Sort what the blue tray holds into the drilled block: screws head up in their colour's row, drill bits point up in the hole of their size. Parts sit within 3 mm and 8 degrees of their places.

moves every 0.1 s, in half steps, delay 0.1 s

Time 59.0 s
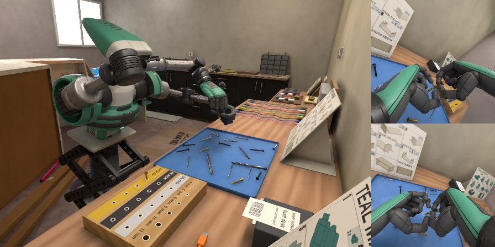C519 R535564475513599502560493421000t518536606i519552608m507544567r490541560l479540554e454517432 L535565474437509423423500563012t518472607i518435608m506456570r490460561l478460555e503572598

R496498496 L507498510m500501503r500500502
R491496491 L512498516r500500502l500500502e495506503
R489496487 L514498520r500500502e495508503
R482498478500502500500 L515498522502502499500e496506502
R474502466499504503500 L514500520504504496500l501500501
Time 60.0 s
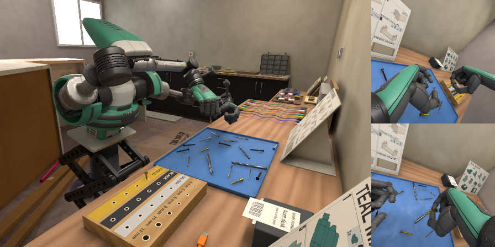C519 R524566458511599499553493416000t518536606i519552608m507544567r490541559l479540554e445516418 L539567480431521431429501571011t518472607i518434608m506457574r490459566l479460559e504573597

R414522373496524509500e422510425 L485530492534524465500
R416522372496524509500e419514431 L485528492534522465500
R417522374496524509500e415518437 L483530493536518464500
R416520372496524509500e412522443 L482530491535514463500
R414522373494524510500e410528449 L480530492534510461500
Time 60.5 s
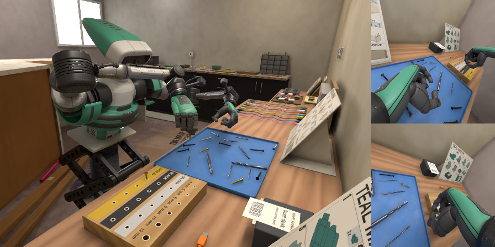C519 R503572426504600494536493407000t518536606i519552608m507544567r490541559l479540554e425519399 L536576479431558455444497583011t518472607i518434608m506457574r490459566l478461559e510570589

R415522375494524510500e408532454 L480530492533506459500
R418522375496524509500e411534464 L479530493533502459500
R425520385495522507500e418530474 L479532493532498457500
R436520402496518506500 L477534494530494456500
R454516429496514506500 L479532493527492455500
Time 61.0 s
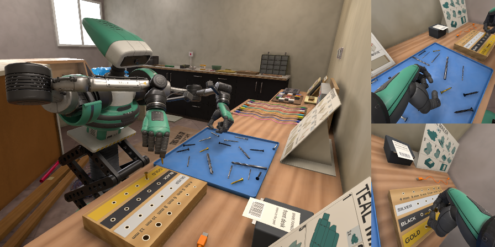C519 R483577395496599491517492402000t518536606i519552608m507544567r490541559l479540554e403527389 L531586478456587479446492584011t518472607i518434608m506457574r490459566l478461559e513565586

R471518454 L479532495523490457500
R485518478496504502500 L482526495516490461500
R494520492498502501500 L486522498511490468500
R499518498 L490514498507492479500
R500514500t500503499i501497498r499501499l500500499 L495508498505494488500
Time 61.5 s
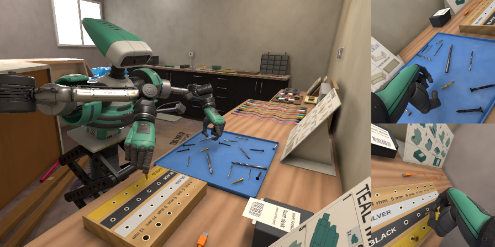C519 R475582384492599489510490401000t518536606i519552608m507544567r490541559l479540554e395532386 L528594477489599493437498577011t518472607i518434608m506457574r490459566l478461559e515564583

R501508502 L497504499504498494500
hold
hold
hold
R500500500
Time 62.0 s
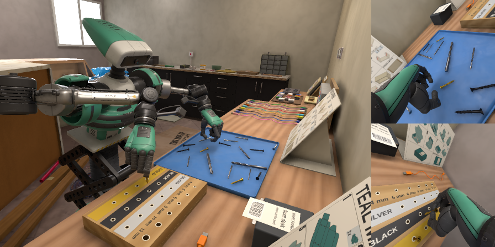C519 R475584385492599489510490401000t517536606i520552608m507544567r490542559l478540554e396532386 L528595477495600496435500576011t518472607i518434608m506457574r490459566l478461559e515565582

Rt500502499r500500501
Rm500500501l501500501
hold
Ri500498499r500500501
R498498501 Lt500497500i500503500
R494500505 L495502494t500497499i500502499
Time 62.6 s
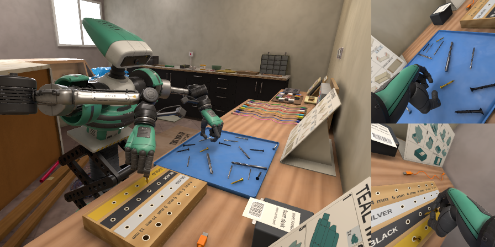C519 R475584385492599489510490401000t517535606i520552608m507544567r490542560l479540554e396532386 L528595477495600496435500576011t518472607i518434608m506457574r490459566l478461559e515565582

R488502508498500501500 L489506487t500498500i500502500
R480504514 L479514479498502501500t500499499i500501499
R474506520499500503500 L474522475t500497499i500503499m500500497r500500497l501499498
R473508522499500503500 L471528472500502500500t500501500i500501500m500500501r500501500l501500500
R478508520 L473532473500502500500t500499499i500503499m500500499r500500499l500500499
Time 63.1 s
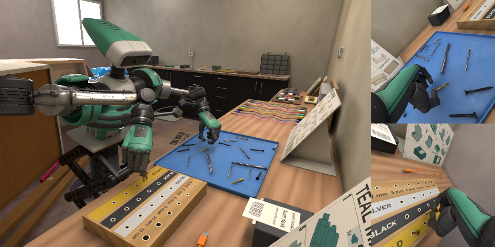C519 R472585387492599488510489401000t517535606i519552608m507544567r490542560l479540555e394533386 L524598473495600495436500576006t518468606i518437607m507457573r490459566l478461559e516566579

R484508512498500501500 L482534482500502500500t500501501i500499501m500500502r500500502l500500501
R489508505 L491532491r500500501l500500501
R492510502e498496501 L496524497e498502501
R493512499 L497516499
R494512496 L500506500
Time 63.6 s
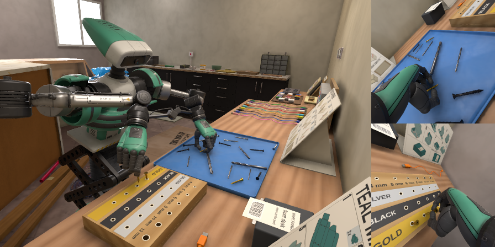C519 R468587390491599487510488401000t517535606i519552608m507544567r490542560l479540555e392534386 L520606469494600495436500577006t518469606i518437608m507457574r490460566l479461559e516570575

R494514496
R496514497
R500516500
hold
Li499500501
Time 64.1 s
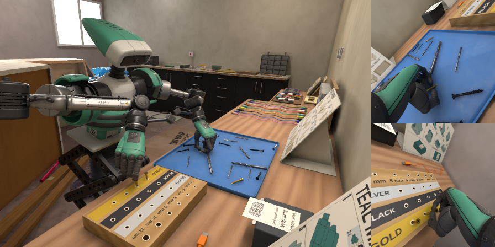C519 R467591389491599487511488401000t517535606i519552608m507544567r490542560l479540555e391535386 L520606469495600495436501577006t518469606i518437607m507457574r490460566l479461559e516570575

hold
R500500500 Lt499501501
hold
R500502500 Lt500495500i501505500
R500508500
R500514500
R500520500 Li500504500
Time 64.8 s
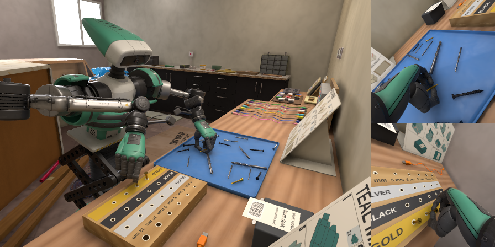C519 R467592389491599487511488401000t517535606i519552608m507544567r490542560l479540555e391535385 L520606469495600495436501577002t517466606i519441607m507457574r490460566l479461559e516570575

R500522500 Li500504501
R500520500 Lt500499500i500504501
R500512500 Lt500498501i500504501
Lt500497500i500499500
R500502500 Lt500500499i500501499r500500499
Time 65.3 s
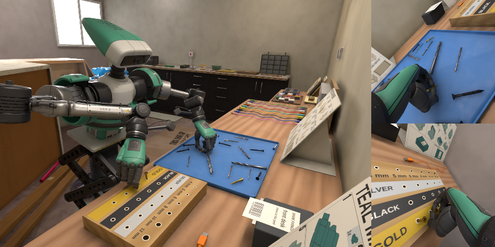C519 R467597389491599487511488401000t517535606i519552608m507544567r490542560l479540555e392537385 L520606469495600495436501577000t518463606i519446608m507457574r490460566l479461559e516570575

Rt501503499m500500501 Lt501498498i501503498m500500497r500500497l500500498
Ll501500497
Rm500501500 Lt500498499m500500497r500500497
Rt500501500i500499500m500500499 L498498501m500500497r500500497l501499497
Rt500499500i500501500 L498492501m500500497r500500497
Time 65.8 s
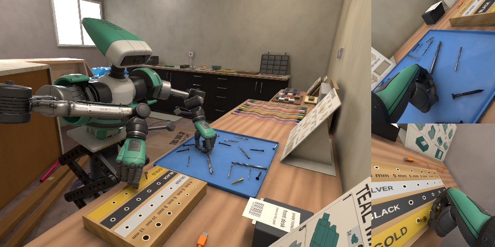C519 R467597389491599487511488401000t517535606i519552608m507544568r490542560l479540555e392537385 L520606469495600495436501577000t518463606i519446607m507457571r490460563l479461557e516570575

R500500500t500498500 L498482501i500503499m500500497r500500497l500500498
R500498500t500498500i500502500 L500474500t500497499m500500497r500499497l500500498
R500490500t500497500i500503500 L500470500500504500500m500500497
R500482500t500494500i499508500m500500501r500500501l500500501 L502470499502508499500l500499498
R501476502t500492500i498512500m500500504r500500502l500499502 L504468500503518496500i501504499m500499498r499499499
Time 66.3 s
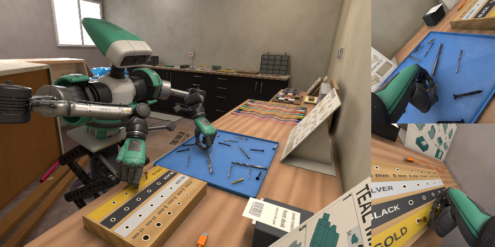C519 R467596389491599488511489401001t517533606i519554608m507544567r490542560l479540555e392537385 L520602469495600495437500578000t517463606i519447607m507457567r490459559l479460554e517568575

R504474504500498500500t500495500m500500505l500498503 L507470501504530494500l500499499
R513474513501488502500t500499500m500500505r500500502l501499503 L511468504504544489500
R529472526502478499500r500500502l500500502 L515468504504552485500
R549470545504464498500m500500502r500500502l500500502e521476505 L515466504501558484500t501496499i500504498r500499499
R566466561505452497500r500500502e528474506 L513466505500560482500
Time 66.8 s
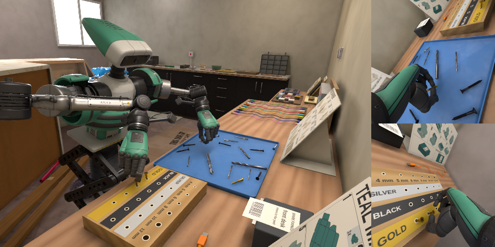C519 R470590392492599487518489402013t517527606i517566608m507543573r490542563l479539558e393535386 L522594470501600499462502592000t517463606i519447608m507456565r490459558l478459552e517565576

R579464573507442496500e531470509 L514464506494560479500
R586462578509436496500r500499501e533478508 L514466506491560478500
R591458580508432494500r500499501l501500500e537478511 L515464508488560475500
R592458582508432494500e538482510 L515466508485558474500
R592460582508432494500e542482513 L514468511481556471500
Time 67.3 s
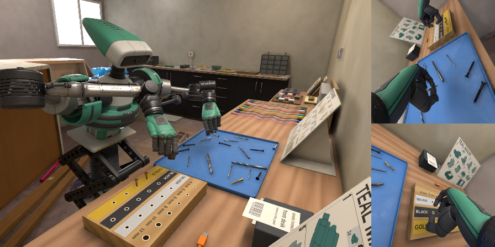C519 R490581409499600491561493421012t517527606i517566608m507543574r490541565l478539559e401528388 L527585471517598489513509599000t518462606i519447608m507456565r490458557l478459552e516563580

R592460582511432495500e544488512 L514468511479554470500
R592458582511432495500e549492514 L516468510477550467500
R592460582510432493500e557498516 L515470508473548464500
R594460581508432494500e566500521 L516468510470546461500
R594460581508432494500e572506524 L516468510467542461500
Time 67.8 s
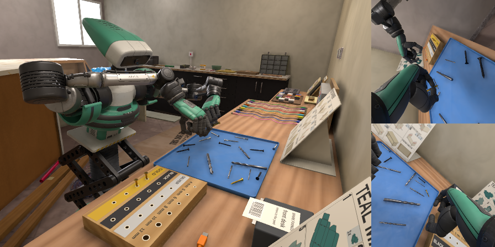C519 R512571430505600500594495468012t517527606i517566608m507543574r490541566l479539559e414525392 L531577472532586461557515580000t518462606i519447608m507456565r490458557l478459552e513564586

R594458581510432493500e580512530 L517470512464538460500
R593460579511434495500 L516474510463536458500
R591460575511436495500 L515474508463530456500
R585466572508440494500 L514478506465526457500
R572472560508450494500 L513480507471518463500
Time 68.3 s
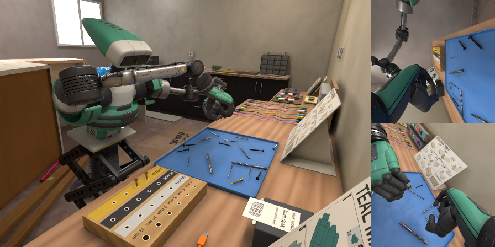C519 R535561450506599511597492524012t517527606i517566608m507543574r490541566l479539559e435528400 L535568473539556427584510553000t518462606i519447608m507456565r490458557l478459552e509568593

R554480545506462495500 L509484504477512471500
R531488527504476498500 L504490503485508483500
R515492513502488499500 L500494500491504491500
R504496504
Li501505497
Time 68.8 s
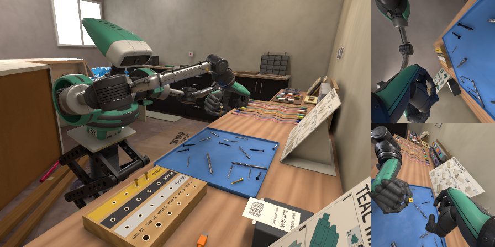C519 R547557461504599516585488551012t517527606i517566608m507543574r490541566l479539559e449533411 L537564474541533415590500543000t518462606i519447608m507456565r490458557l478459552e506571595

hold
hold
hold
R495502507
R487504518e493490495
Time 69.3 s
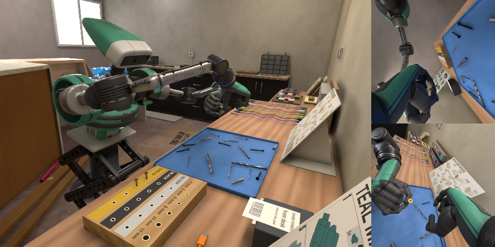C519 R547556461504599517585488551012t517527606i517566608m507543574r490541566l479539559e449533412 L537564474541532415590500543000t518462606i519447608m507456565r490458557l478459552e506571595

R478508533
R472510543500498500500
R469514549
R470514548
R476512541
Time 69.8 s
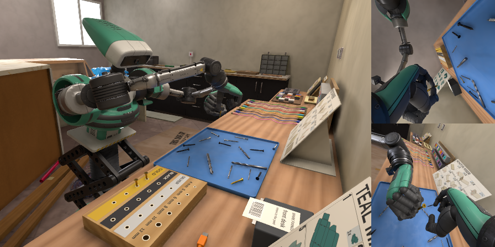C519 R541559470504599516585488551012t517527606i517566608m507543574r490541566l479539559e447532410 L537564474541532415590500543000t518462606i519447608m507456565r490458557l478459552e506571595

R482510531
R489506519
hold
R498500501
hold
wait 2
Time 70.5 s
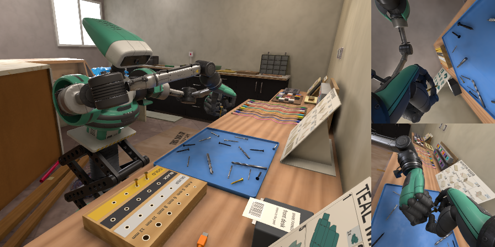C519 R538561476504599517585488551012t517527606i517566608m507543574r490541566l479539559e446532409 L537564474541532415590500543000t518462606i519447608m507456565r490458557l478459552e506571595

hold
R500502500t501504500i501495500
hold
R501502502t500504500i500495500
Rt500503500i500495500
Ri501495500
Rt500502500i501495500
